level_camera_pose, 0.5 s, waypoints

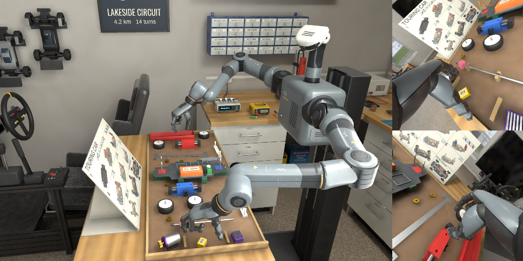R -75 603 1357, 0 100 0, -95 0 -31, 29, tips 17 15 123, 26 77 124, 6 44 75, -13 41 67. L 26 675 712, -1 100 0, 93 1 -37, 96, tips 17 11 122, 29 -102 125, 6 -104 125, -13 -40 67. Base. Camera 737, 0 41 91, 100 -1 0
R481651589500600500405500469029t500500500i500500500m500500500r500500500 L507669428499600500593501463096t500500500i500500500m500500500r500500500 B500500500

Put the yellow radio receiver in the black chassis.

Rm500499500 L506670428499600500592501462062t499486501i498523500m500524500r500500499
